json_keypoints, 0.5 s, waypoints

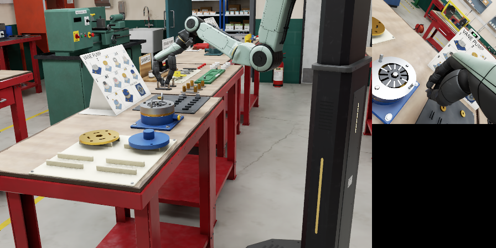R 589 67 152, 5 1 -100, 87 50 5, 0, tips 20 45 148, 31 64 150, 8 64 149, -13 51 67. Base. Camera -507 1352 490, 58 -76 -30, -80 -60 -2
{"arm": {"points": [583.7, 66.4, 271.7, 580.8, 62.5, 151.4, 598.1, 72.5, 152.3], "thumb": [19.6, 44.9, 147.8], "index": [31.2, 63.6, 149.5], "middle": [7.6, 63.9, 149.2], "ring": [-13.5, 51.1, 67.0]}, "base": [0.0, 0.0, 0.000]}

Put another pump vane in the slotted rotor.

{"arm": {"points": [576.1, 146.7, 246.6, 573.9, 142.3, 126.3, 583.9, 160.2, 127.2], "thumb": [20.6, 53.9, 144.8], "index": [29.2, 58.8, 147.4], "middle": [7.9, 59.9, 147.2], "ring": [-13.5, 51.2, 67.0]}}
